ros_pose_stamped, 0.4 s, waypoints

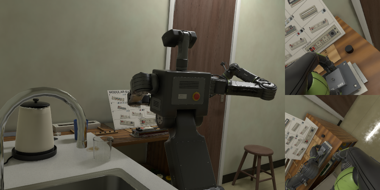R 239 -333 349, 14 95 -29, 50 -32 -81, 96, tips 15 -12 123, 21 106 124, 4 106 125, -13 107 122, -28 104 102. L 415 -152 51, 1 -1 -100, -98 -18 0, 41, tips 15 -18 124, 24 -74 125, 7 -74 125, -10 -43 56, -22 -42 51. Base. Camera -1300 798 534, 91 -40 -14, -39 -92 6
right_pose: {position: {x: 0.2386, y: -0.3332, z: 0.3486}, orientation: {x: -0.785, y: -0.168, z: -0.210, w: 0.558}}
right_gripper: {position: 0.0960}
right_thumb: {thumb_x: 0.0150, thumb_y: -0.0121, thumb_z: 0.1231}
right_index: {index_x: 0.0211, index_y: 0.1057, index_z: 0.1242}
right_middle: {middle_x: 0.0040, middle_y: 0.1064, middle_z: 0.1253}
right_ring: {ring_x: -0.0125, ring_y: 0.1067, ring_z: 0.1216}
right_little: {little_x: -0.0281, little_y: 0.1044, little_z: 0.1022}
left_pose: {position: {x: 0.4152, y: -0.1516, z: 0.0514}, orientation: {x: 0.768, y: -0.640, z: 0.007, w: 0.003}}
left_gripper: {position: 0.0409}
left_thumb: {thumb_x: 0.0145, thumb_y: -0.0185, thumb_z: 0.1239}
left_index: {index_x: 0.0237, index_y: -0.0743, index_z: 0.1250}
left_middle: {middle_x: 0.0069, middle_y: -0.0743, middle_z: 0.1248}
left_ring: {ring_x: -0.0100, ring_y: -0.0429, ring_z: 0.0558}
left_little: {little_x: -0.0217, little_y: -0.0416, little_z: 0.0505}
base: {forward: 0.0000, left: 0.0000, turn_left: 0.000}

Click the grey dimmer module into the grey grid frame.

right_pose: {position: {x: 0.2386, y: -0.3329, z: 0.3487}, orientation: {x: -0.784, y: -0.169, z: -0.211, w: 0.558}}
right_thumb: {thumb_x: 0.0149, thumb_y: -0.0120, thumb_z: 0.1231}
right_index: {index_x: 0.0211, index_y: 0.1056, index_z: 0.1242}
right_middle: {middle_x: 0.0039, middle_y: 0.1063, middle_z: 0.1253}
right_ring: {ring_x: -0.0126, ring_y: 0.1067, ring_z: 0.1216}
right_little: {little_x: -0.0282, little_y: 0.1043, little_z: 0.1022}
left_pose: {position: {x: 0.4154, y: -0.1261, z: 0.0842}, orientation: {x: 0.768, y: -0.641, z: 0.006, w: 0.003}}
left_gripper: {position: 0.0617}
left_thumb: {thumb_x: 0.0146, thumb_y: -0.0085, thumb_z: 0.1239}
left_index: {index_x: 0.0239, index_y: -0.0854, index_z: 0.1251}
left_middle: {middle_x: 0.0069, middle_y: -0.0856, middle_z: 0.1249}
left_ring: {ring_x: -0.0100, ring_y: -0.0419, ring_z: 0.0598}
left_little: {little_x: -0.0217, little_y: -0.0406, little_z: 0.0535}
base: {forward: -0.0001, left: 0.0007, turn_left: 0.000}
